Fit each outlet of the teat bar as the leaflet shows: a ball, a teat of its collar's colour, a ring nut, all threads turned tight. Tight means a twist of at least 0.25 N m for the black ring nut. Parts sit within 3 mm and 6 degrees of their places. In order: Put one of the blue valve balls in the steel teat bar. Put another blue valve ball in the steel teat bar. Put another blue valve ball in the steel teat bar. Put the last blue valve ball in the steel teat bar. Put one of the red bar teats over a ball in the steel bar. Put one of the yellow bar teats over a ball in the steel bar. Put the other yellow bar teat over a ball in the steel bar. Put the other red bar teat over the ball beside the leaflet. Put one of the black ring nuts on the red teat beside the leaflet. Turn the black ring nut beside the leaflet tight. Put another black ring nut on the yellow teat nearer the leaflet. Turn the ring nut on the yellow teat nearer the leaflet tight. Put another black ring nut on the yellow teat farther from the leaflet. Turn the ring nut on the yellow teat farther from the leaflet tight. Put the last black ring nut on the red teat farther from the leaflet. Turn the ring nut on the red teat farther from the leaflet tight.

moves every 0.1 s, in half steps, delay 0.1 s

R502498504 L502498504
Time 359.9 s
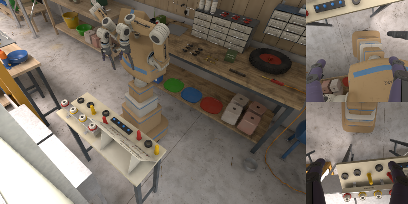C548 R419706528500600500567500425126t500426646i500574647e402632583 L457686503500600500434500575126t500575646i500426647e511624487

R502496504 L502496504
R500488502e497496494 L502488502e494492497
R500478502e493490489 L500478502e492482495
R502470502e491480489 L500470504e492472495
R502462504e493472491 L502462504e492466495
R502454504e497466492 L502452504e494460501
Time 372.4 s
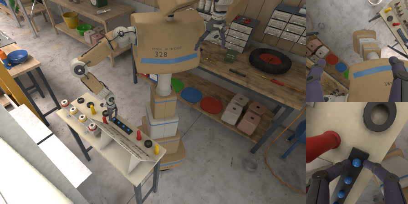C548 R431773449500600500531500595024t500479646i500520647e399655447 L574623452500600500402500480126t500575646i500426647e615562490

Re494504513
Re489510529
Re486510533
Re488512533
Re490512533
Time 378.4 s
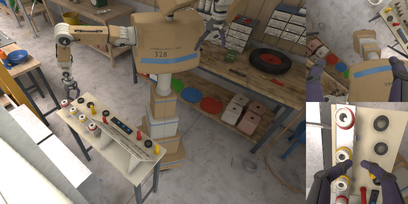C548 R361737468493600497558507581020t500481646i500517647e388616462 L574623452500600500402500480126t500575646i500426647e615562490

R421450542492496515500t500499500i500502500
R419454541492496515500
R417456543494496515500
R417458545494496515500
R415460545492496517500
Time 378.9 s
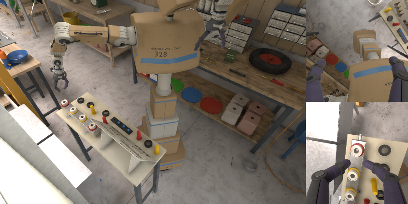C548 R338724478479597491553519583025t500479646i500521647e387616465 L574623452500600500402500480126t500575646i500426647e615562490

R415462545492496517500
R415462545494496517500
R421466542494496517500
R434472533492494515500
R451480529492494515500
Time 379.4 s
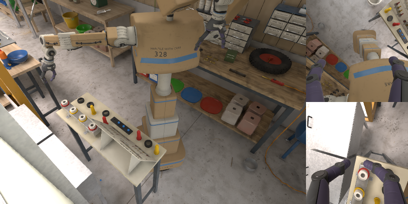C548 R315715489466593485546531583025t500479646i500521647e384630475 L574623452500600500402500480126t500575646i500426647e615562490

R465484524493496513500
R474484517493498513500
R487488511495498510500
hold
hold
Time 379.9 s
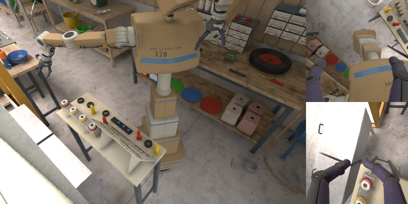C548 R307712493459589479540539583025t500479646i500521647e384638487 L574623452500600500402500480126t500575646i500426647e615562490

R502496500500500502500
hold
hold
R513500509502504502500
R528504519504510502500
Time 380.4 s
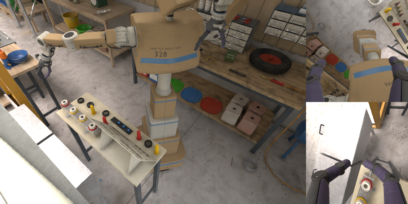C548 R308712493457588479541539583025t500479646i500521647e384638485 L574623452500600500402500480126t500575646i500426647e615562490

R553512532504512502500
R576520543504514502500
R593528550504514500500
R597528555504514498500
R594528559504516500500
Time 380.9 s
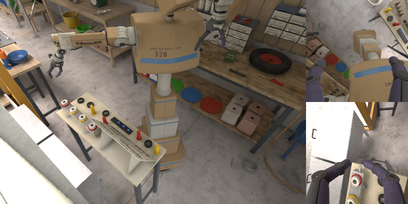C548 R326718504454588487550538578025t500479646i500521647e384630475 L574623452500600500402500480126t500575646i500426647e615562490

R594528561504516500500
R588528560506514501500
R590528560506514501500
R588528560504514500500e499536524
R588528562504516500500e502540532
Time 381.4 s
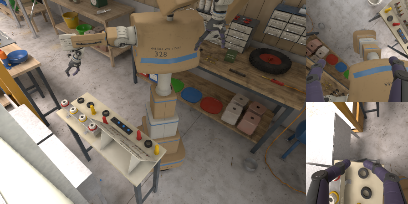C548 R350727520451587498560535572025t500479646i500521647e384635477 L574623452500600500402500480126t500575646i500426647e615562490

R588528564504516502500
R588530560504514502500
R586530562504514502500
R586530562504514502500
R586532562504514500500
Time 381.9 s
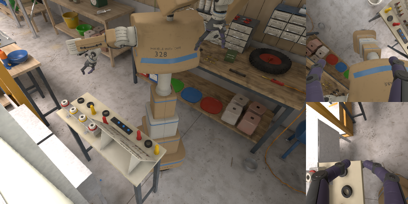C548 R371735535450586507568534565025t500479646i500521647e386646487 L574623452500600500402500480126t500575646i500426647e615562490

R584532562504514500500e527546561
R580530561504516502500
R572526556504516502500
R561522547504514502500
R546518535504514502500
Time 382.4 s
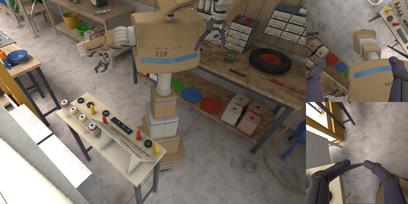C548 R393744553450585518576533556025t500479646i500521647e395661505 L574623452500600500402500480126t500575646i500426647e615562490

R532512524504512502500
R521506512504508500500
R511500505502504500500
hold
hold
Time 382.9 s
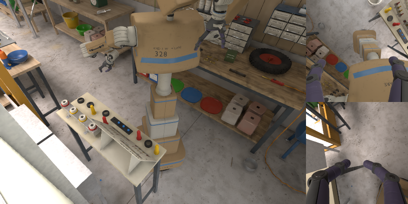C548 R397746556451584523579533551025t500479646i500521647e397663506 L574623452500600500402500480126t500575646i500426647e615562490

hold
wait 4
R502498500 B498500502
B491500509
B481500520
B470500531
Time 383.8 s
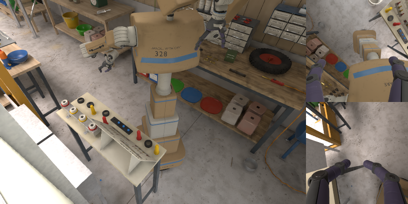C548 R395746555450584521578533554025t500479646i500521647e396663506 L575623456500600501403500477126t500575646i500426647e614562496

B461499540
B452499548
B445498556
B441498561
B435497567
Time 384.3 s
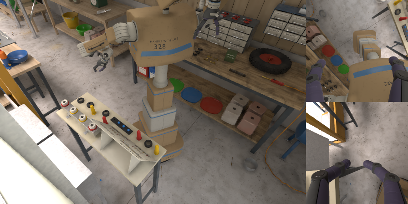C548 R380746557447584511566533567025t500479646i500521647e390663508 L575623493500600500408500460126t500575646i500426647e607562538

B433497569
B431497570
B431497570
B433497568
B438497564
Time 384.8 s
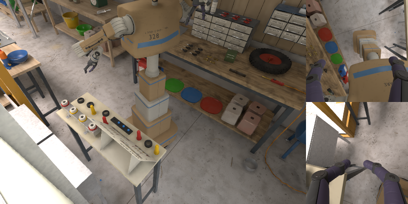C548 R360746553446584497547533582025t500479646i500521647e382663507 L565623541500600500422500438126t500575646i500426647e584562592

B441497560
B450498551
B457499544
R505496494 B464500537
B474500527
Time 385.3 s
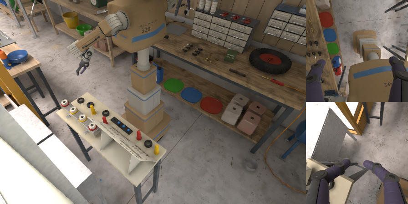C548 R346746546447584487531533589025t500479646i500521647e377663506 L549623573500600500435500424126t500575646i500426647e559562627

B485500516
hold
hold
hold
hold
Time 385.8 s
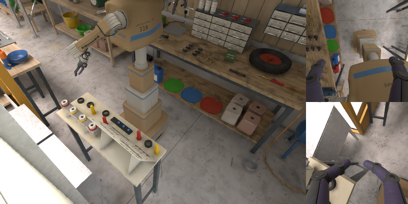C548 R344746544447584486528533590025t500479646i500521647e376663505 L547623577500600500437500422126t500575646i500426647e555562631

hold
hold
hold
hold
hold
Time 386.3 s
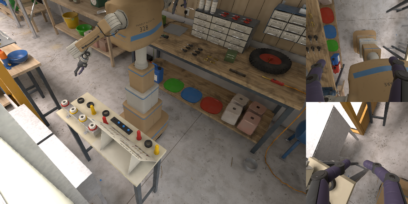C548 R344746545448584486529533590025t500479646i500521647e376663506 L547623577500600500437500422126t500575646i500426647e555562631

hold
R510504503
R524518505500500496500
R544536507501500492500e505514509
R566552507501500490500e506518515
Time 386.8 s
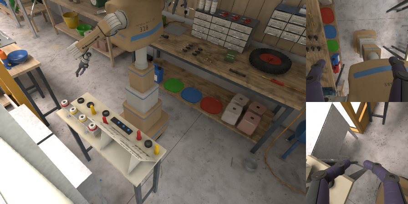C548 R349750545450585486529532590025t500479646i500521647e377665506 L547623577500600500437500422126t500575646i500426647e555562631

R590564506504500486500e512524517
R612574502504500484500e516532518
R633582495502500482500e522538523
R653584483500498478500e525542525
R668580470501498476500e530542523
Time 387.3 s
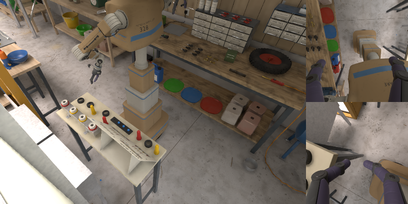C548 R381772544463592487533525591025t500479646i500521647e382674512 L547623577500600500437500422126t500575646i500426647e555562631

R680572455501498476500e536544524
R688560440501498476500e540544524
R689548424499498474500e544544523
R685532410497498473500e548542523
R676516397497496475500e550540522
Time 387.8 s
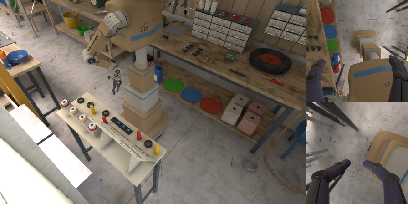C548 R431787527485598486536518591025t500479646i500521647e393687519 L547623577500600500437500422126t500575646i500426647e555562631

R655500392496496477500e550534522
R637488386496498477500e550532520
R613478392496500479500e548528517
R592472393496500479500e548526517
R573468401498500482500e548520517
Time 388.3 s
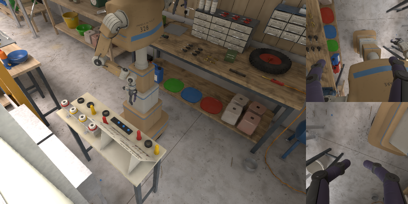C548 R467784498503599484537514592025t500479646i500521647e407695525 L548623577500600500437500422126t500575646i500426647e555562631

R552468411498500484500e547518515
R537470424498500486500e543514515
R521474440499498488500e537512512
R511478451499498490500e533510510
R506482462499500492500e529508509
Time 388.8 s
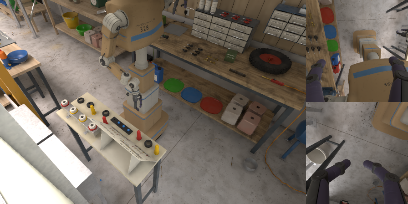C548 R477778479515598484538509592025t500479646i500521647e418699529 L548623577500600500437500422126t500575646i500426647e555562632

R503484472501500494500e523506507
R500488482500500496500e518504504
R499492488e512502503
R499494494500500498500e506500503
hold
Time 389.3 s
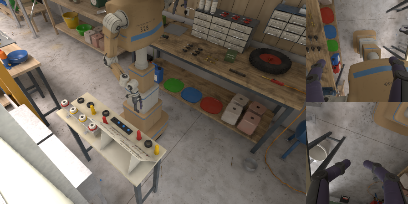C548 R477775474519597485538507592025t500479646i500521647e423700530 L547623577500600500437500422126t500575646i500426647e555562632

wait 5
R498498502
hold
hold
hold
R498498502 L498500504
R498504502e493506493 L498506504e500508500
R498512502e487514489 L500512502e498514500
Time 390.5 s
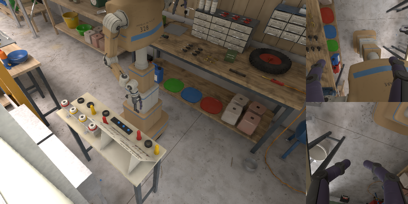C548 R477776474519597485538507592025t500479646i500521647e423700530 L547624577500600500437500422126t500575646i500426647e555562632

R498518502e487520487 L500518502e498522498
R500524502e489526487 L498524502e500528498
R500530502e491532489 L498532504e500534500
R500536502e491536489 L498536504e500538500
R500542502e490538485 L498542504e504542498
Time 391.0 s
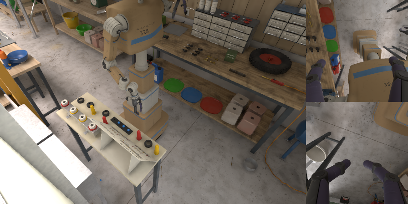C548 R477784474519597485538507592025t500479646i500521647e419708526 L547632577500600500437500423126t500575646i500426647e555570632

R500546502e490538483 L500548504e510546499
R498548502e492540485 L500550504e510546499
R500540502e493540491 L498540502e502542500
R500538502e495540491 L498538502e500542500
R498540502e495540491 L498540504e500542500
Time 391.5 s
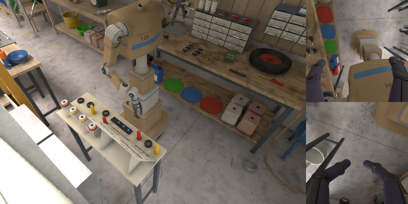C548 R477795474519597485538507592025t500479646i500521647e417716523 L547643577500600500437500422126t500575646i500426647e556580632

R498540500e497540492 L500540504e500542498
R500538500e497540494 L500540502e502542498
R500536502e497540494 L500538502e500540498
R500538502e495540493 L498538504e500540500
R500540502e495540491 L498540504e502542500
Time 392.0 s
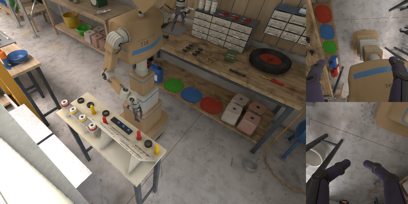C548 R477807474519597485538507592025t500479646i500521647e416727521 L548655577500600500437500422126t500575646i500426647e557591631

R500538502e497540494 L500540502e500542498
R500538502e496542496 L500540502e498542498
R500540502e497540494 L498540504e500542500
R500540502e497540494 L498540504e502542500
R498538502e497540494 L500538502e500542498
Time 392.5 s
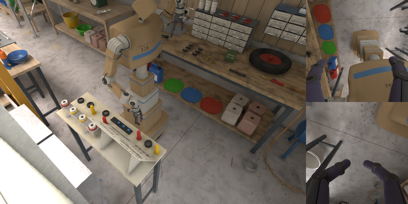C548 R477818474519597485538507592025t500479646i500521647e415738519 L547666577500600500437500422126t500575646i500426647e557602631

R500540500e497540492 L500540502e502542498
R500542502e497540492 L500542504e504544498
R500538502e497540494 L500540504e502542498
R498536502e496540496 L500538502e498542498
R498540502e497540494 L498542502e500542498
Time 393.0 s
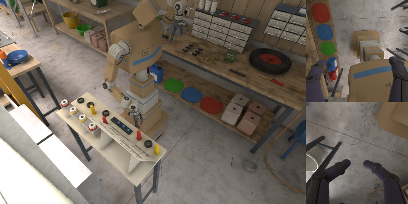C548 R477830474519597485538507592025t500479646i500521647e414748517 L548677577500600500437500422126t500575646i500426647e557614631

R500540502e497538492 L498540504e502542498
R500538500e499540494 L500538504e500542500
R500538500e499540494 L500540502e500542498
R500538502e497540494 L500540502e500542498
R500540502e497540492 L498540502e502544498
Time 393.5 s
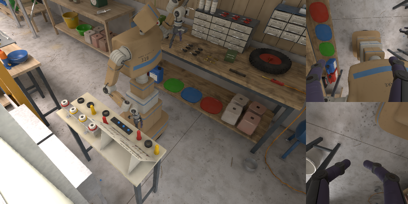C548 R477841474519597485538507592025t500479646i500521647e413759515 L548689577500600500437500422126t500575646i500426647e557625631

R500540502e497540492 L498540504e504542498
R500540502e499540492 L500542504e504544498
R500538502e497540492 L500540502e502542498
R498540502e497540492 L500540502e500542498
R498540500e499538492 L498540502e502542498
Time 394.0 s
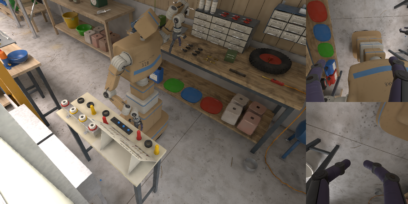C548 R477852474519597485538507592025t500479646i500521647e412770513 L548700577500600500437500422126t500575646i500426647e558637631

R500538502e499538492 L498538504e502542498
R500538502e499540492 L500538504e502542498
R500538500e497538492 L500538504e502542498
R500540502e497538490 L500540502e504544496
R500538502e497538490 L500540502e502542496
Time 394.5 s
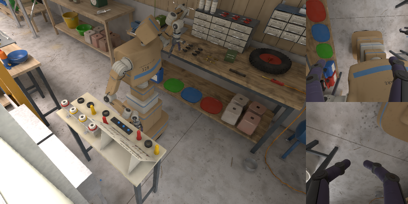C548 R477865474519597485538507592025t500479646i500521647e411782510 L548712577500600500437500422126t500575646i500426647e559650631

R500536500e497538490 L498538504e502542498
R500534500e497538488 L498538504e500542500
R500530500e495538489 L500532502e494538499
R500524502e497530490 L500524502e492530499
R500516502e497518488 L498516504e498520498
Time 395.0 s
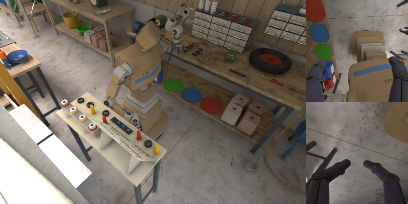C548 R477874474519597485538507592025t500479646i500521647e410791508 L548721577500600500437500422126t500575646i500426647e559659631

R500508500e498506486 L498508504e502512498
Re499502488 Le502506498
R500500502
hold
hold
B500503500
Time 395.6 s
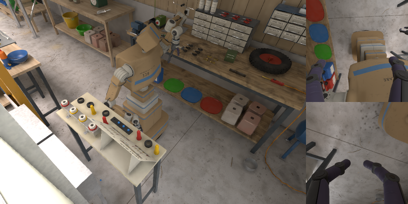C548 R477875474519597485538507592025t500479646i500521647e410793506 L547723577500600500437500422126t500575646i500426647e558662631

B500514500
B500526500
B500530500
B500522500
hold
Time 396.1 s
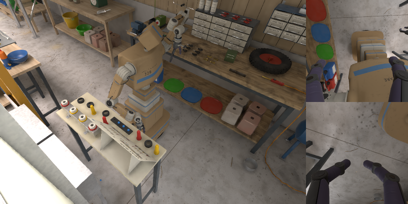C548 R483875481519597485538507592025t500479646i500521647e415793513 L553723584500600500437500422126t500575646i500426647e564662638

L491498493
hold
hold
hold
hold
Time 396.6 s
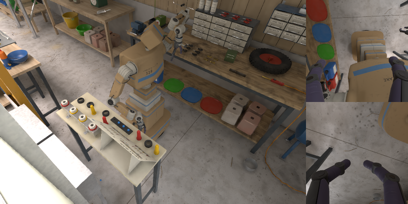C548 R484876482519597485538507592025t500479646i500521647e417793514 L554723585500600500437500423126t500575646i500426647e565662640

hold
hold
hold
R500504502e501504494 L500504502e500506498
R500512502e499510488 L500514502e502516498
R498520502e498518484 L500522502e502524498
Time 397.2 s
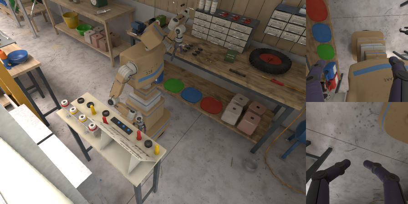C548 R484877483519597485538507592025t500479646i500521647e417794513 L554725585500600500437500423126t500575646i500426647e566664640

R500528502e498526486 L500528502e502532498
R500534500e500534486 L500536504e504538498
R500542502e500538486 L500544504e508544497
R498548502e502538486 L500550502e515548496
R498550502e501538488 L500550502e515548496
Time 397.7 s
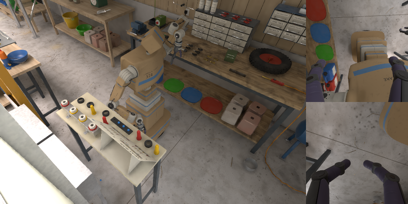C548 R484888483519597485538507592025t500479646i500521647e416802509 L555736585500600500437500423126t500575646i500426647e568674639

R500544502500500500500e503538490 L500544502e510544497
R500542502e503540490 L500542502e508544497
R500538500e501538492 L500540502500500502500e507542495
R498538502e501538492 L502542502502500502500e509544493
R498538502e501538492 L504544500502500502500e511544489
